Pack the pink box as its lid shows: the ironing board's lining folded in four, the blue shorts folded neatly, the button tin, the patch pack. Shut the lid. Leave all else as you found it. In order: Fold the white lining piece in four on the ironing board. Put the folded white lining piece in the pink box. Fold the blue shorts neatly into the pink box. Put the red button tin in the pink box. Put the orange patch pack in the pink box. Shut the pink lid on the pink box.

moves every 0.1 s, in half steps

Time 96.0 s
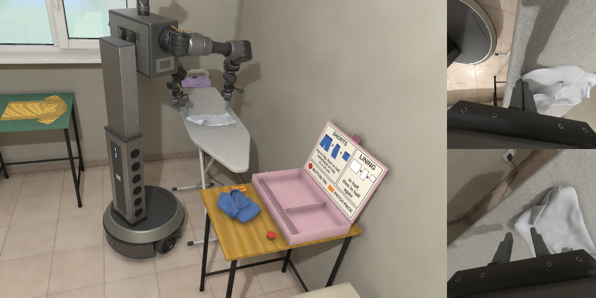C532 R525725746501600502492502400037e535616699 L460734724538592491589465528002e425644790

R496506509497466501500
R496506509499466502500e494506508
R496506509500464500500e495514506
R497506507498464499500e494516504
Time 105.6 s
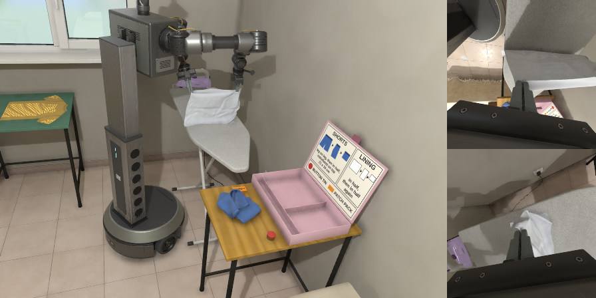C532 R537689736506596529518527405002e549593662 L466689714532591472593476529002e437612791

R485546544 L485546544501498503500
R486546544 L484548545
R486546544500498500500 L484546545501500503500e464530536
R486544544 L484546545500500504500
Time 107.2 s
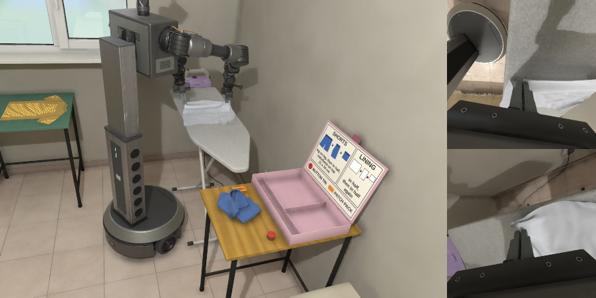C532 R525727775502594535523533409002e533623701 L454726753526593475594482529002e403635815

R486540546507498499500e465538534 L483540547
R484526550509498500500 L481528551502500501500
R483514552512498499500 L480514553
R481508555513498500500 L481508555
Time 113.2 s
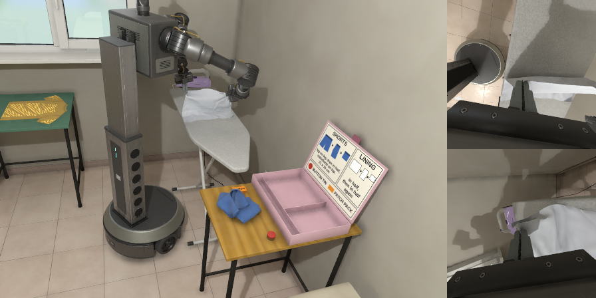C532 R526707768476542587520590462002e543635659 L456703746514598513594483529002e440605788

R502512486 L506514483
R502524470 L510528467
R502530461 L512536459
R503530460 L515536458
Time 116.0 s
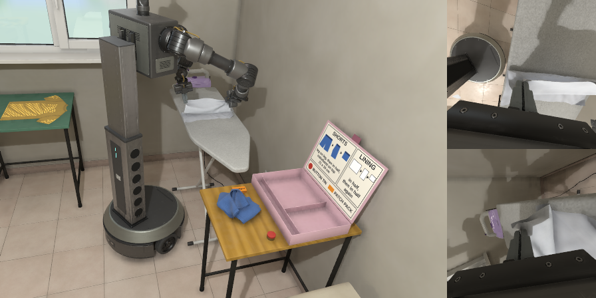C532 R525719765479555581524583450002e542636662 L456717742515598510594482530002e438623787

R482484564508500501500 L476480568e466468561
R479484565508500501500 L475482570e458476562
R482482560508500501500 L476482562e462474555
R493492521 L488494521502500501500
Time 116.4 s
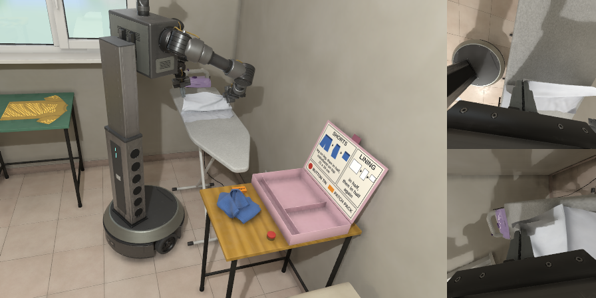C532 R522715778478550584523586455002e540639671 L452713756515598510594482530002e430616799

R508504477 L506504476
R518510451 L514512449504500502500
R520510447 L516510446505500502500
R517512453 L514510449
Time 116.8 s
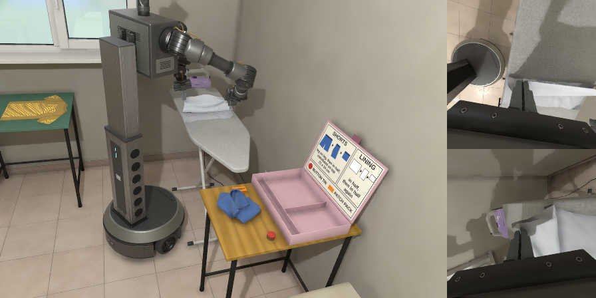C532 R525718768478550584522586455002e541639665 L454716746514598513594483529002e436618791

R512514459 L511514457502498501500
R510524463495502498500 L509528460
R510534463490502498500 L509540460
R513542462488502497500 L512546459e506548463
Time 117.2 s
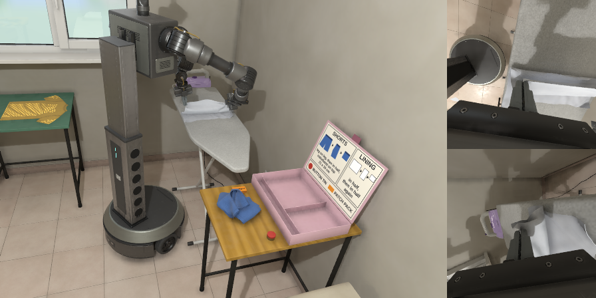C532 R527723760479554582523584451002e541640660 L457722737514598514594483530002e440624781

R513542462488500497500 L512546459e503550460
R513542462486500496500 L512548459
R511540466489502495500 L508544462
R507524479493502497500 L504528477
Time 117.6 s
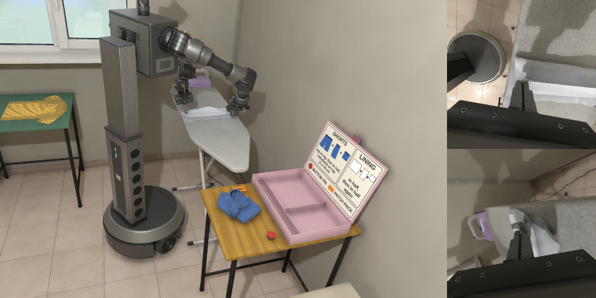C532 R529732752481561577525579444002e541641658 L459731729514598514594483530002e441633773

hold
hold
R499500502
R499500502500500500525 L500500500500500500529
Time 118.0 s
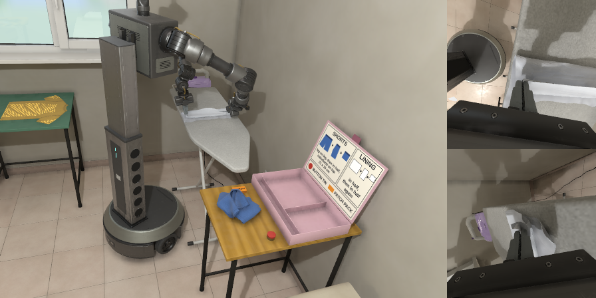C532 R530732752481561577525579443002e541641658 L459732729514598514594482530002e441635772

hold
hold
hold
hold
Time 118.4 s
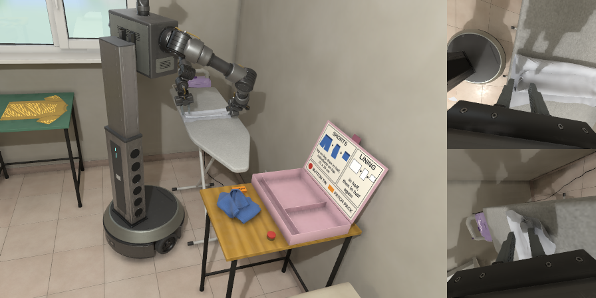C532 R530732752481561577525579443027e541641658 L459732729514598514594482530031e441635772

hold
R499498497 L500496500500500500503
R503488488 L499484497
R508478477500500500504 L499472493500502500503
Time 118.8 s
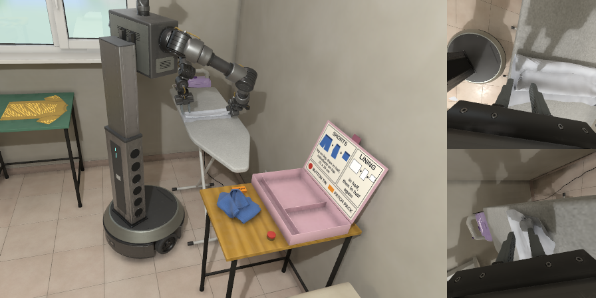C532 R530731751481561577525578443027e541640657 L459730729514598514594482530037e441634772

R511472472e514470474 L498466490
R508470473500500500506 L498466490500500500503
R508472473 L499464493
R507474475 L499468493
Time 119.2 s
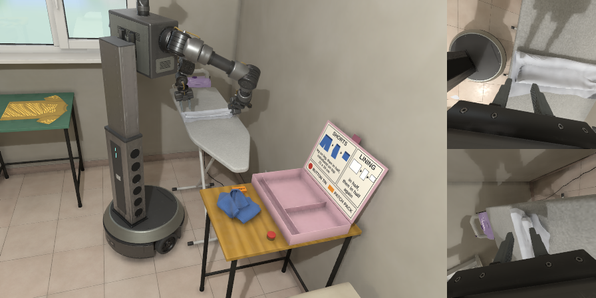C532 R532725745482561577525578443033e544634651 L459722727514598513594482529040e443629772

R503484484 L500480496
hold
hold
hold
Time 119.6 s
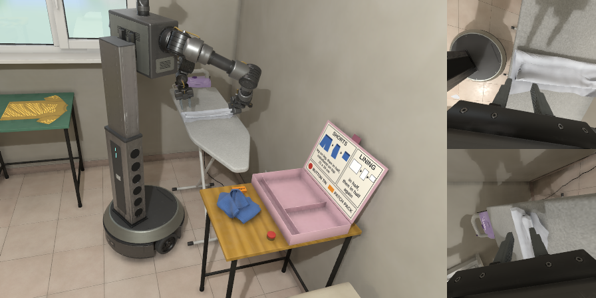C532 R532723743481561577525578443033e544633648 L459721726514598514594482529040e444628771

hold
R498500505493500497500 L501502503501514503497
R496502509485500495500 L503502508500526504496
R494502513482500496500 L503504512500532504500
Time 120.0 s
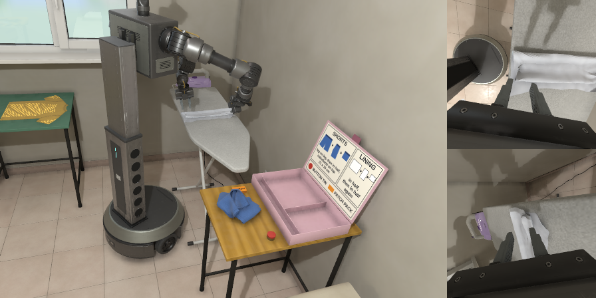C532 R532724744483567572526574438033e545631650 L459721727514598512597484518036e444627772

R493504515482500496500 L503504512500532504500
R492502514480502495500 L504504511500534504500
R493502510480502495500 L503504508498532504496
R493502510482500496500 L503504508498532504500e496486518
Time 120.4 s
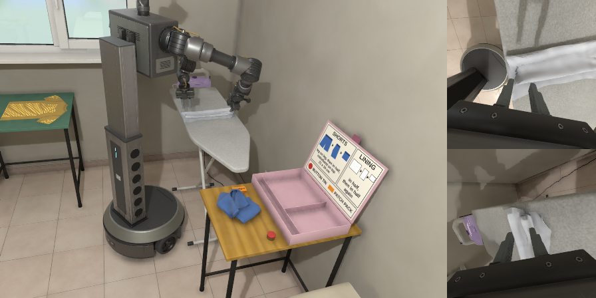C532 R530724747485576563528564428033e546627657 L460722729513599509599488494032e442626776

R495502511482500496500 L502504510500532504500
R494502513480500495500 L502504510500534504500e491504516
R492502512480502495500 L502504510500532504497e484518521
R492502512480502495500 L501504512500532504500e487512518
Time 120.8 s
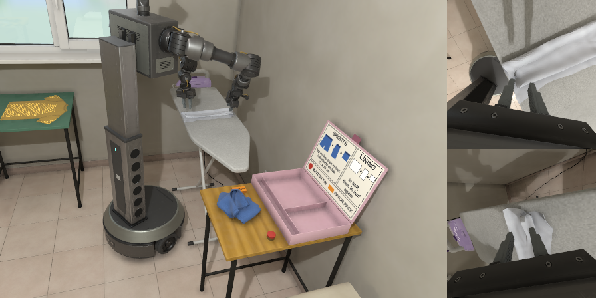C532 R529725749488585552529553420033e546624666 L461723731511599506595491470029e441626779

R492502512480500495500 L502504510500532504500
R492502512480500495500 L504504511500532504500
R495502511482502496500 L504504511500532504496e492504514
R495502511482502496500 L502504510498532504500
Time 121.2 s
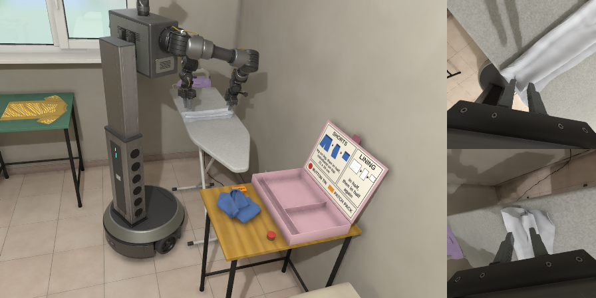C532 R528725752491591540529541414033e544621676 L462724734509600504585494448025e439626782

R493500510480500495497 L500506509498532504500
R492500512480500495500e482480560 L502504510500532504500
R493502510482500496500 L502504510500532504497e495502506
R493500510482500496500 L502504510500532504500
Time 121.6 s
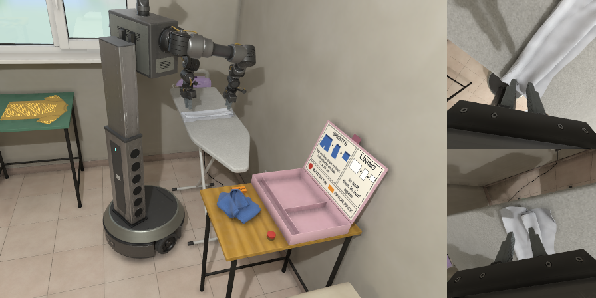C532 R527726754493596527531528409030e541618688 L462725736506600501571497429022e438626784

R493500510480502495500 L502504510500532504500
R492500512480502495500 L502504510500532504500
R495500511483500494500 L502504510500534504496e495504506
R493500510483500494500 L502504510500534504500e496504505
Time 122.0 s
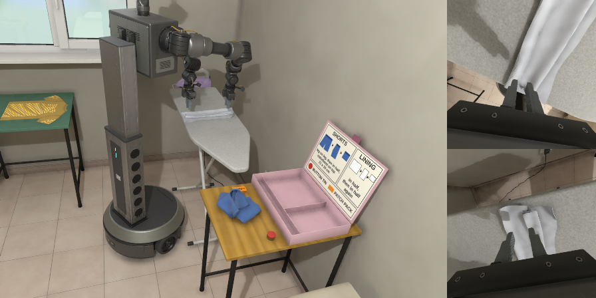C532 R526726756497599514531514406030e535617699 L463726738503600500551499414018e438626785

R493500510480502495500 L502504510500532504500e498498504
R492500512480500495500 L502504510500532504500e502492501
R493502510482500496500 L502508510499530502500e497506503
R496518505 L501522507499518502500e490526502
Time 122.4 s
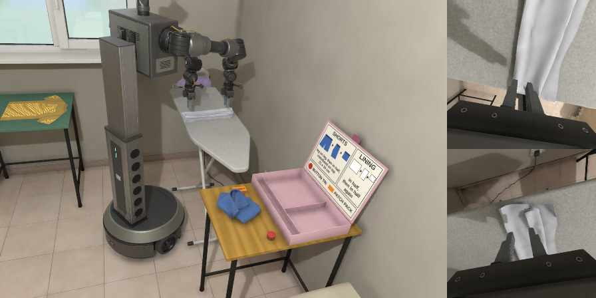C532 R524726759499600501530501405030e528617710 L463728740501600500531500405018e438626785

R497534501 L499534502499506502497e491536496
R501528498 L500526500500500500497
L501510498501500498497
hold
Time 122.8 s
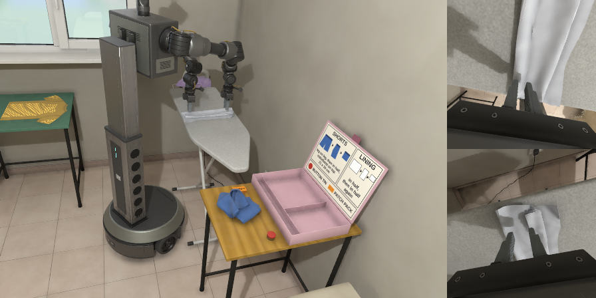C532 R524731758499600500530500405030e525621711 L463732740501600500530500404015e436631785

hold
hold
hold
hold
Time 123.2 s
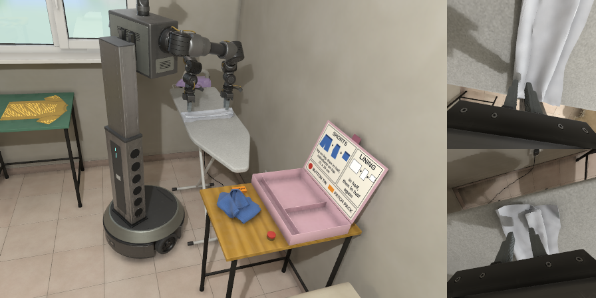C532 R524731759499600500530500405030e525621711 L463732740501600500530500404015e436631785

hold
R500514504498500499496 L500512500
R501530507498500499492 L499524502
R499538508500500500500 L499532502
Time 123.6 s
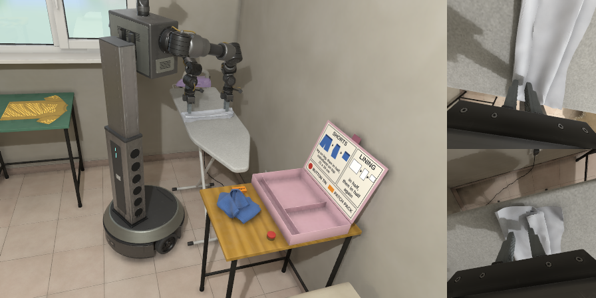C532 R524735759500600499530500405022e523624713 L463735740501600500530500405015e436633784

R500534509 L498528504e489530495
R500520504 L500516500
R500508500500500500509 L501506498500500500510
R502506495 L502506496
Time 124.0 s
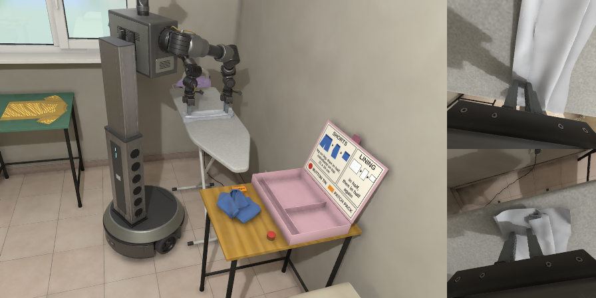C532 R524738760500600500530500405022e520628714 L463738740501600500530500404018e435636784

R504504491500500500517 L502506490500500500521
R505504489 L503506488
R504504491500500500510 L503504488500500500511
R505504489 L504504486
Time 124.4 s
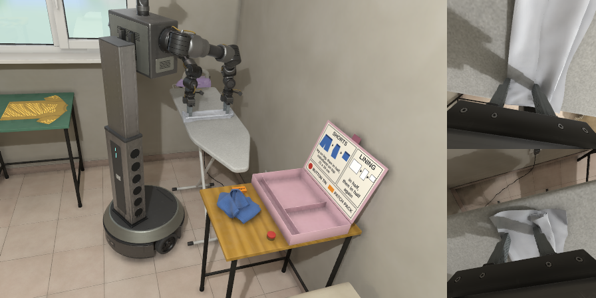C532 R525738759500600500530500405048e522627713 L464738738501600500530500405046e435637782

R505504489500500500509 L503506488501500503511
R506504487 L505506485
R504504486500500500509 L504504486500500500511e498516490
R504504486 L505506485
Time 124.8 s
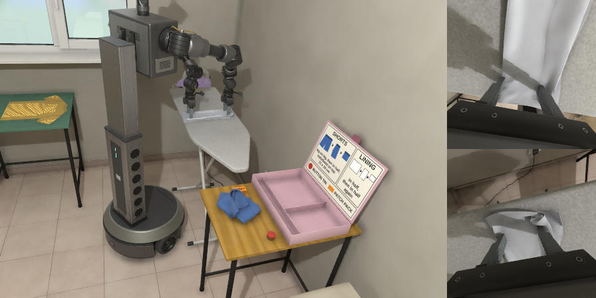C532 R526738756500600500530500405064e524627711 L464738736500600500530500405067e436638780

R505504489500500500510 L504504486500500500510
R506504487 L505504485
R505504489500500500509 L506506487500500500511
R506504487 L505506485
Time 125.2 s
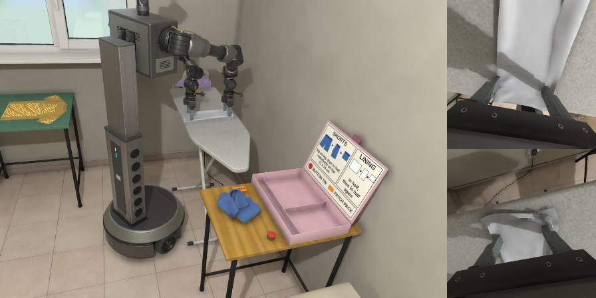C532 R526738754500600500531500405082e525626709 L465738733501600500530500404087e436639778

R505504489499502502510 L504504486500500500511
R505504489 L505504485
R503504488500500500510 L505506489500500500511
R504504486 L504506486
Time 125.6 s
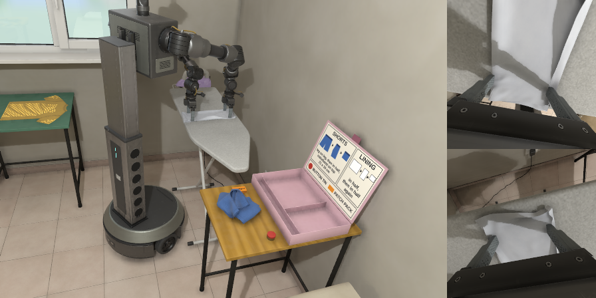C532 R527738752500600500530500405100e527626708 L466738731501600500530500404108e437639776

R504504491 L503506488
R503504493 L502504490
hold
L502504495499500502497
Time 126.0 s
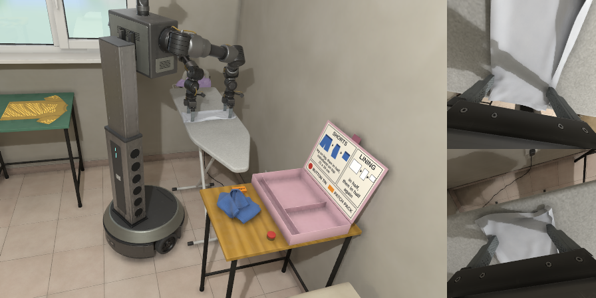C532 R527738752500600500530500405100e527626707 L466738730501600500530500404108e438639775

L502504495499500502490
L502504496500498500490
L500504500500498500509
L500504500500500500500
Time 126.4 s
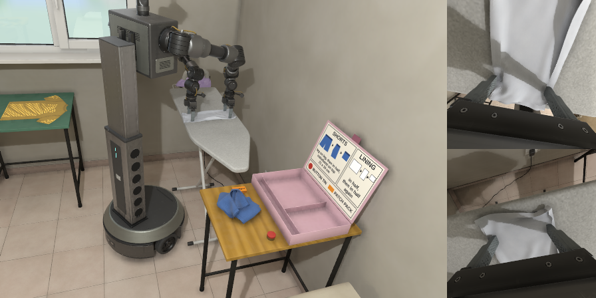C532 R527738751500600500530500405100e527626707 L467738729500600500530500405099e438639774

hold
hold
hold
hold
R494504495 L492504499
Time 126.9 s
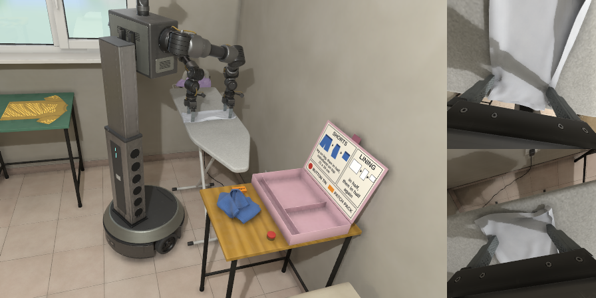C532 R527738751500600500530500405100e527626707 L467738729500600500530500405108e438639774

R488504492 L485504495
R482504492 L480504495
R482500492 L480502495
R485484493 L484484497
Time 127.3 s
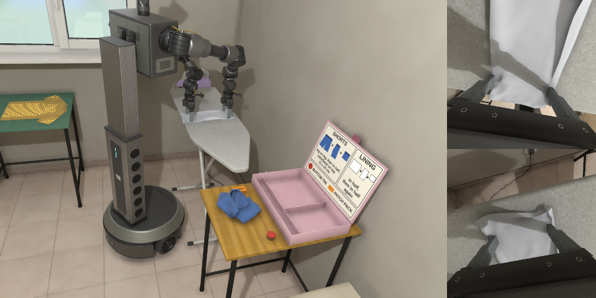C532 R525738750500600500530500405100e528625706 L464738728501600500530500405108e437640775

R493464497 L492466499
R499452502 L500452500
R499454502500502500493 L500454504500498500492
R490466513501512503500 L499466530499488497500
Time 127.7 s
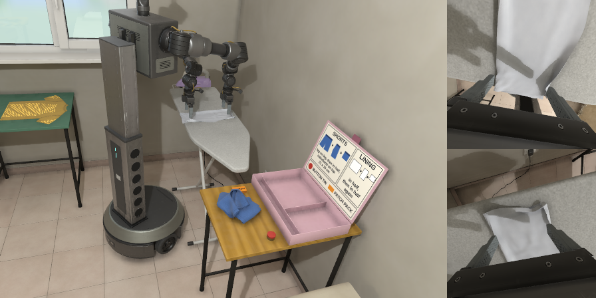C532 R524730750500600500530500405098e531619704 L463729728501600500530500405107e438635778

R479476526503524503489 L495478559500476496486
R473482536505530504500 L495482574499470493500
R472484538505530504494 L496484577500470491492
R473484536505530504500 L495484579500470491500
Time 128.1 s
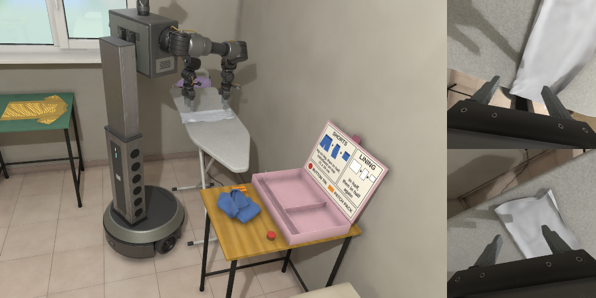C532 R519725757498600503510504401081e530619706 L462725743506600500549497413085e432632791

R474484532503530503493 L496484573500470491492
R475484530503530503500 L495484574500470491500
R474484534505530504494 L497484575499470493493
R475484535505530504500 L496484577499470493500
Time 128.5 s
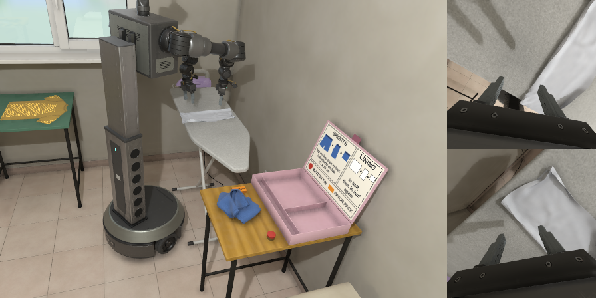C532 R514722764496600507488506401068e528619709 L462722759512599502566493425070e422629804

R475482535505530502493 L496484577500470491492e453478549
R475482535505530502500 L494484576500470491500e453480545
R474482534505530504494 L495484574499470493493
R474484532503530503500 L495484574499470493500
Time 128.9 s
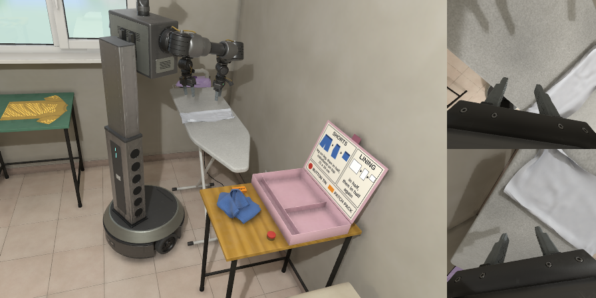C532 R508718771495599511466509406055e525620711 L461718775517598504581488442055e411626814

R477484531503528503500 L496484571500472491500
R485490519504516502500 L497490545501484494500
R495498506502506501500 L499496517501494498500
hold
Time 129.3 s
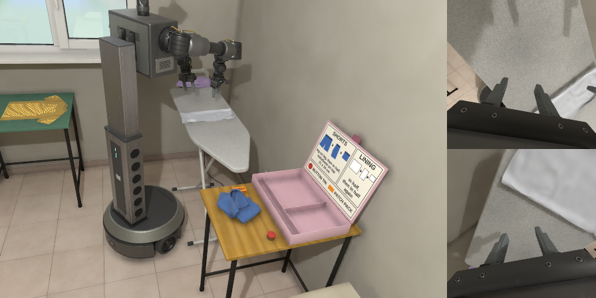C532 R505716776496599514453510412055e524621713 L460716785520598506587485453055e405624819

hold
hold
hold
hold
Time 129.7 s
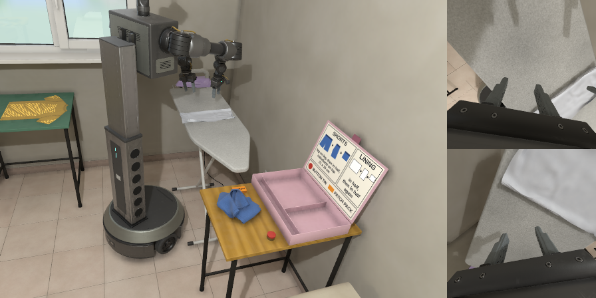C532 R505716776495599514453510412055e524621713 L460716785520598506587485453055e405624818

R497500501
hold
hold
hold
